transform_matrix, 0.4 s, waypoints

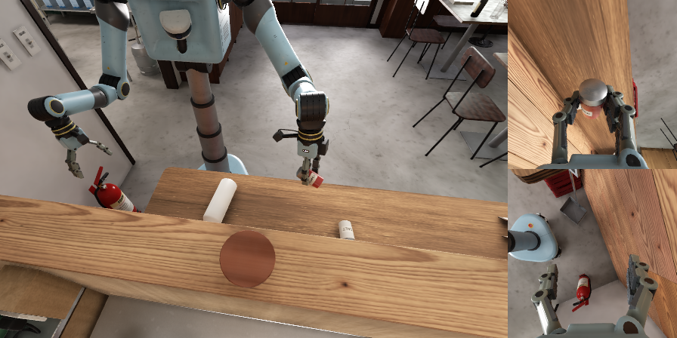R 511 -249 1020, 17 23 -96, 94 -34 8, 104. L 520 505 1099, 20 13 -97, -93 34 -15, 38. Camera 952 405 1680, -60 -9 -79, -14 99 -1
right matrix: 0.310 0.936 0.167 0.511 0.912 -0.343 0.225 -0.249 0.268 0.083 -0.960 1.020; gripper: 0.104
left matrix: -0.308 -0.929 0.204 0.520 -0.932 0.338 0.131 0.505 -0.191 -0.150 -0.970 1.099; gripper: 0.038

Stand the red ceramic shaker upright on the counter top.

right matrix: 0.310 0.936 0.168 0.510 0.912 -0.343 0.226 -0.248 0.269 0.083 -0.959 1.021
left matrix: -0.215 -0.934 0.284 0.569 -0.973 0.182 -0.139 0.427 0.078 -0.306 -0.949 1.141; gripper: 0.034
